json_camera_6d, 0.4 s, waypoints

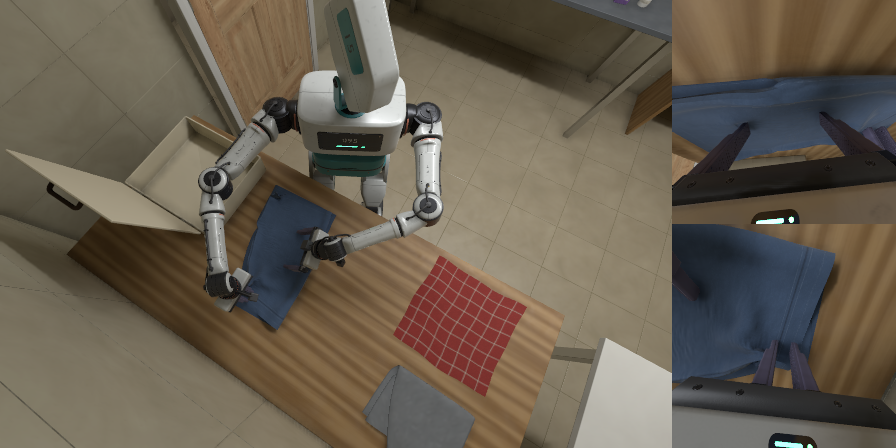R -317 254 1078, 2 34 94, -47 84 -29, 22. L -157 96 1133, -60 7 80, -31 90 -31, 128. Base. Camera 1119, -1 -33 -94
{"right": {"position": [-0.317, 0.254, 1.078], "rotation": [0.884, 0.436, -0.170, -0.467, 0.835, -0.290], "gripper": 0.022}, "left": {"position": [-0.157, 0.096, 1.133], "rotation": [0.736, 0.436, 0.518, -0.312, 0.898, -0.312], "gripper": 0.128}, "base": [0.000, 0.000, 0.000]}

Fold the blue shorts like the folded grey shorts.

{"right": {"position": [-0.346, 0.240, 1.085], "rotation": [0.884, 0.436, -0.170, -0.467, 0.836, -0.289], "gripper": 0.022}, "left": {"position": [-0.157, 0.096, 1.134], "rotation": [0.738, 0.434, 0.516, -0.312, 0.898, -0.310], "gripper": 0.128}, "base": [0.000, 0.000, 0.000]}
